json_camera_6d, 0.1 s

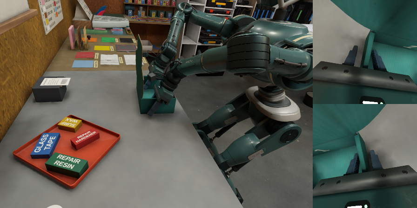R -59 -97 942, -57 74 36, -15 -52 84, 30. L -27 23 768, -55 75 36, -17 -53 83, 40. Base. Camera 460, 9 -83 -54
{"right": {"position": [-0.059, -0.097, 0.942], "rotation": [-0.809, -0.424, -0.407, -0.148, -0.524, 0.839], "gripper": 0.030}, "left": {"position": [-0.027, 0.023, 0.768], "rotation": [-0.817, -0.397, -0.418, -0.170, -0.528, 0.832], "gripper": 0.040}, "base": [0.000, 0.000, 0.000]}

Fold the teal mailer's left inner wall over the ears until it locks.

{"right": {"position": [-0.055, -0.103, 0.939], "rotation": [-0.796, -0.434, -0.421, -0.157, -0.525, 0.837], "gripper": 0.040}, "left": {"position": [-0.023, 0.023, 0.770], "rotation": [-0.795, -0.424, -0.434, -0.171, -0.530, 0.831], "gripper": 0.041}, "base": [0.000, 0.000, 0.000]}
